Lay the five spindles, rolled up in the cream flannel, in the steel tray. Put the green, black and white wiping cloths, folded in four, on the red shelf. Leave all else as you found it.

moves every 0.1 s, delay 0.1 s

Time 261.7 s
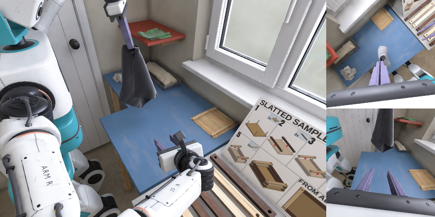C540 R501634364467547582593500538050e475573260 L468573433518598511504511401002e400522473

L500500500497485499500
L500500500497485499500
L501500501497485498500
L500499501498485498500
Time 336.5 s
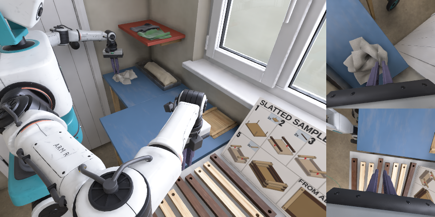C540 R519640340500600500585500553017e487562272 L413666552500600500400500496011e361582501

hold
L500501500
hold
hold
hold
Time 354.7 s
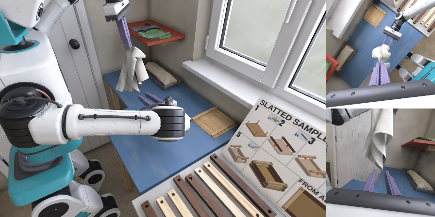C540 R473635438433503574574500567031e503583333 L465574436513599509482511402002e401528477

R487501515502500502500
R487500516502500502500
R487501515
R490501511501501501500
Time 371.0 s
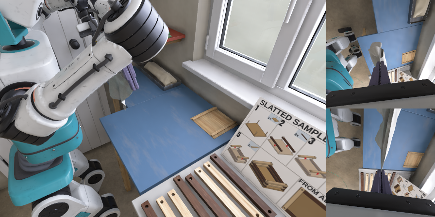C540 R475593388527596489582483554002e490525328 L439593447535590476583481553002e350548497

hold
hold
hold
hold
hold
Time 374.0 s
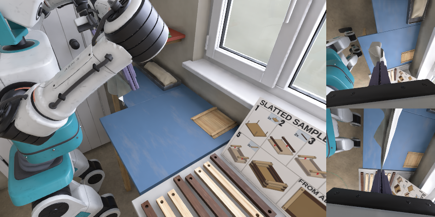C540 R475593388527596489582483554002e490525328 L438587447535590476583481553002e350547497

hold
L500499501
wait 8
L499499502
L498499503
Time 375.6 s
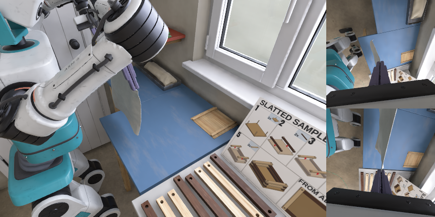C540 R475593388527596488582483554002e490525328 L437586448535591476583482553002e349547497

L498500502
hold
hold
hold
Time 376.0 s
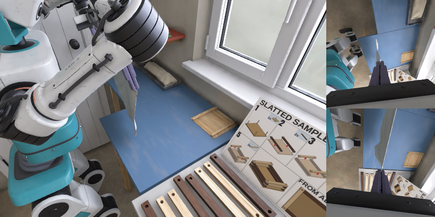C540 R475593388527596488582483554002e490525328 L437586449535591476583481553002e349548497

hold
hold
hold
hold
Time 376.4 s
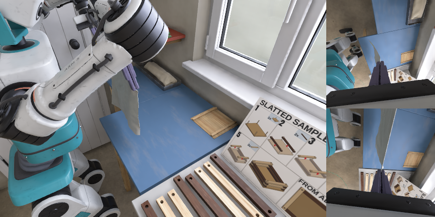C540 R475593388527596488582483554002e490525328 L437586449535591476583481553002e349548497

hold
hold
hold
hold
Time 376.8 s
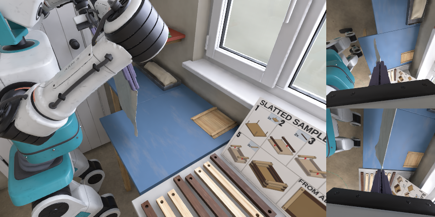C540 R475593388527596488582483554002e490525328 L437586449535591476583481553002e349548497

hold
hold
hold
hold
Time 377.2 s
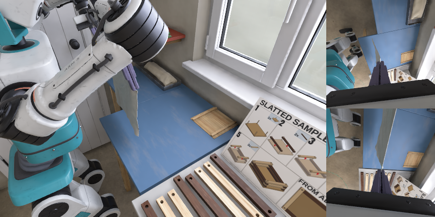C540 R475593388527596488582483554002e490525328 L437586449535591476583481553002e349548497

hold
hold
hold
hold
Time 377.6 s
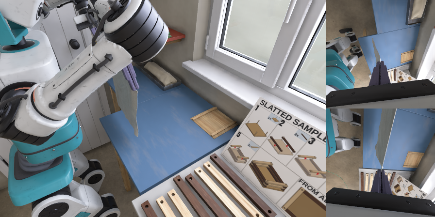C540 R475593388527596488582483554002e490525328 L437586449535591476583481553002e349548497

hold
hold
hold
hold
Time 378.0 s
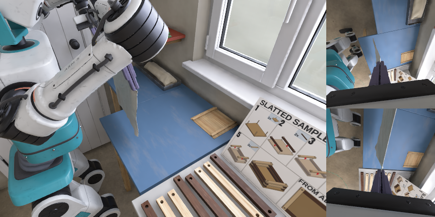C540 R475593388527596488582483554002e490525328 L437586449535591476583481553002e349548497

hold
hold
hold
hold
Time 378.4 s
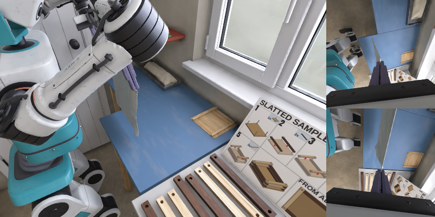C540 R475593388527596488582483554002e490525328 L437586449535591476583481553002e349548497

hold
hold
hold
hold
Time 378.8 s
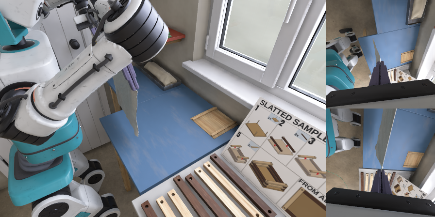C540 R475593388527596488582483554002e490525328 L437586449535591476583481553002e349548497

hold
hold
hold
L501501500500500500490e500496498
L501502498
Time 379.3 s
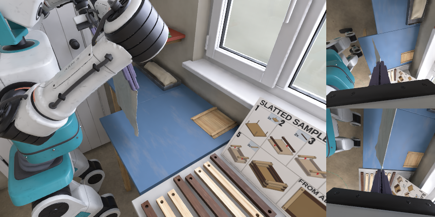C540 R475593388527596488582483554002e490525328 L437586449535591476583482553002e349548497

L501502497
L501502498
L501501499
hold
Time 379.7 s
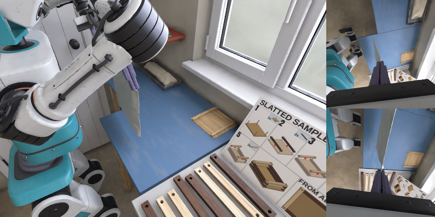C540 R475593388527596488582483554002e490525328 L437587448535591476583481553001e349547496

hold
hold
hold
hold
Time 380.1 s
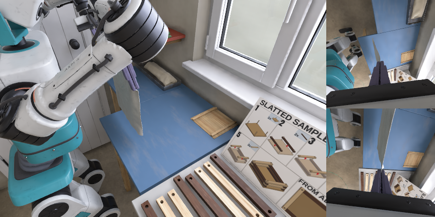C540 R475593388527596488582483554002e490525328 L437587448535591476583481553001e349547496

hold
hold
hold
hold
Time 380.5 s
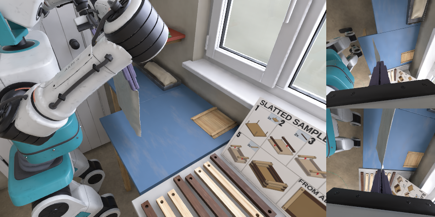C540 R475593388527596488582483554002e490525328 L437587448535591476583481553001e349547496

R502501496 L502502495501501500500
R504503491e501500489 L504505491
R506505486 L505507486502502501500
R506505484501501500500 L506507484502502501500
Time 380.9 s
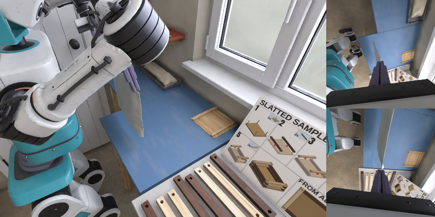C540 R476594386527596488582483554002e491525326 L438588446535591477583481552001e351546496

R506506483 L507508483502502501500
R506507484 L507508483502502501500
R506507485499501500500 L506509485502502500500
R507508487 L507510487501502500500
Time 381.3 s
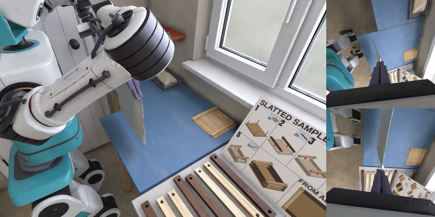C540 R479597378527596489583483553002e492528318 L442592438532592479586481548001e358541495

R507511493 L507512493501502500500
R507513499500500499500 L508514499
R510513504 L510514505
R513511508501500499500 L512511508500500499500
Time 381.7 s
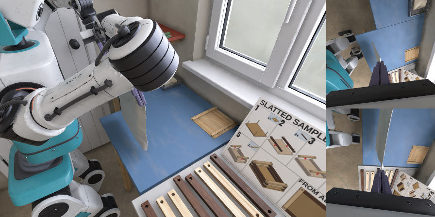C540 R483602376528595488583482552002e494531315 L445598436532593480587480546001e364540495

R515510510 L514510509501500498500
R515510509501500499500e502503503 L515510509
R515509509501500498500 L516509510501500499500
R515509510 L516509510501500498500e507501500
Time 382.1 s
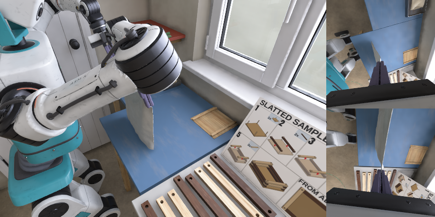C540 R489606380529595489583481552002e496533317 L451602440533592480586479546001e367542496

R515511510501499499500 L515511509e506500500
R514512509501499498500 L514512509501500498500
R514512508 L513512508501500498500
R513512508501500499500 L513512509502500498500
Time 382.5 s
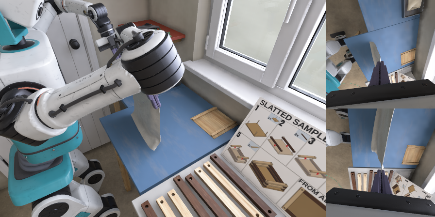C540 R495611384531595490583478552002e497536320 L458607444535592482586476545001e370543496

R514512508501500499500 L514512509
R514512509501500499500 L514512508501500499500
R514512509501500499500 L514512508501500498500
R513513508501500498500 L513513508501500498500
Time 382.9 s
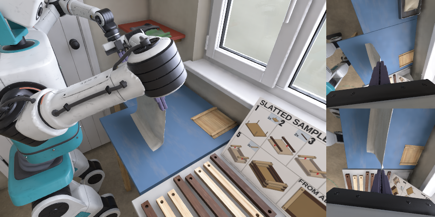C540 R501616387532594491583477552002e499539322 L463612447537591483586474545001e373545497

R513512508 L513513509501500498500
R513512509501499499500 L514512509501500498500
R514512509501500499500 L514512509501500498500
R514513508501500499500 L514512508501500498500
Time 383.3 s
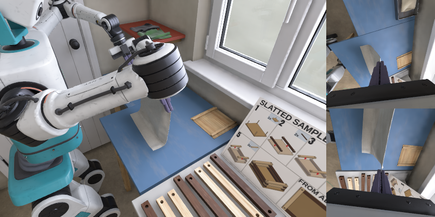C540 R507622392533594492582475552002e500542325 L470618452539591484585471544001e377548497

R514513508501500499500 L513513508501500498500
R514512509501500498500 L513512508501500498500
R513512509 L513513509
R513512508501499499500 L514512509502500499500
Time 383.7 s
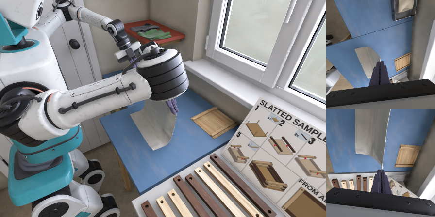C540 R513628396535593493582473551002e501546328 L475624455541590485584469544001e380550497

R514513508501499499500 L514513508502500498500
R514513508501500498500 L514512508e509503498
R513512509 L513512509501501498500
R514512509501500499500 L514512509
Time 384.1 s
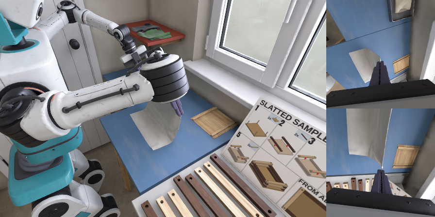C540 R519633399536593494581471551002e502550331 L482629459543589487584466543001e385553497

R514513508501500499500 L514513508501500498500
R513512508502500498500e500504506 L513512507
R510509507 L510509507501500499500
R506505505 L507506505501500499500
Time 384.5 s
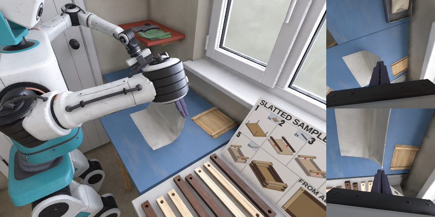C540 R525639403538592495581469550002e502553334 L487635463544589487583464542001e388556496

R503503501
hold
hold
hold
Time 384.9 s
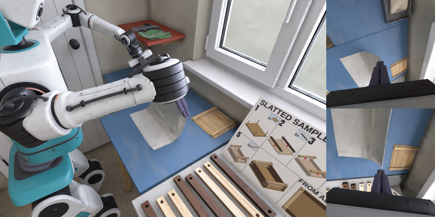C540 R526640403538592496581469550002e502553335 L488636463545588488583463542001e390557496

R497502499 L498503499500500499500
R494505497501500499500 L495507498501501498500
R490509495501499498500 L492510497501501498500
R488511495501499498500 L490512495500501498500
R488510495501500498500 L489512495501501497500
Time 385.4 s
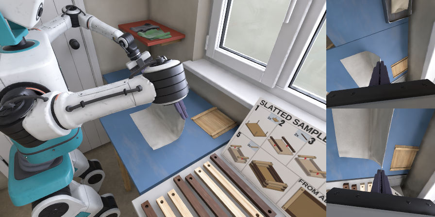C540 R524642402540592497580467550002e502554334 L487638463547588488583461541001e388557497

R487509494501501497500 L489510495501501497500
R487508492502501496500 L487508494501501498500
R487507492503500496500 L486508493501501498500
R486506493503500496500 L486507492501502498500e492501502
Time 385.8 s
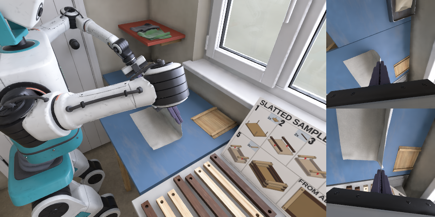C540 R518646399544590498579463549002e503555333 L481643460550586489582458539001e384560498

R486506493503501496500 L486507492501502498500
R487506492503501496500 L486507492501501498500e489509504
R487506492503500496500 L486507492501501498500e487515505
R487506493503500495500 L486507493502501498500e488514504
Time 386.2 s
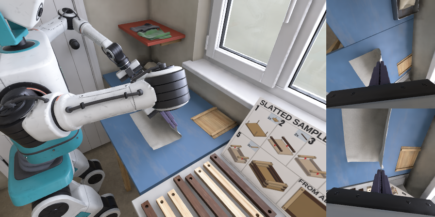C540 R512649396549587503576455547002e503556332 L475646456552584489581455537001e379562499

R487507493503501495500 L487508493502501497500e488516503
R487508494503501496500 L488509493501501497500e487519503
R489509494503500496500e501504503 L489510493501501496500e486521502
R490510494503500495500e500508508 L489511495501501496500e485521501
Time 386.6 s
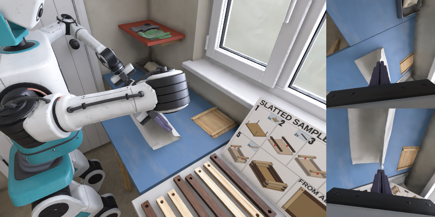C540 R506652393555583506574448544002e504559333 L469649453555583490580451535001e374569501

R490511494503501495500 L489512494501501496500e486522500
R490511495503501495500 L490512494502501496500e485523500
R490511494503500495500 L490513494502501496500e485523499
R490510494503500495500 L489512494501501495500e484521497
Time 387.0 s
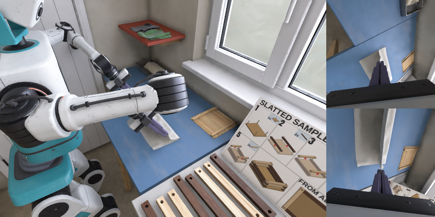C540 R503656391560579510570442541002e504563336 L465654451560580491577446533001e368579501

R490510494503500496500 L489512494501501495500e482520497
R490511494503500496500 L489512494502501496500e484520496
R490511495503500495500 L490512495502501496500e486518495
R490512495503501495500 L491513495502501496500e486517495
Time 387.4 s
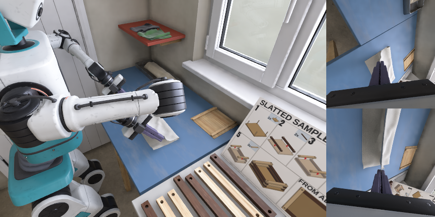C540 R498661388566574514566435538002e503570340 L460660448565576492574440530001e361588500

R491512495502501496500 L491513495502501497500e486519494
R493510496502500497500 L493511495501501498500e483525490
R495508497502500497500 L495510496501501498500e478531485
R496507498 L496509497e474535480
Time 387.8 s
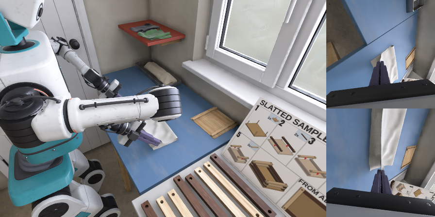C540 R494666386570569516562429535002e501578345 L457665445568573493572436527001e354597496

R496507498501500498500 L495508498501500498500e475533478
R496506498501500498500 L495507499502500498500e478528478
R497504498 L497505500e485518485
R499501499501500499500 Le494508493
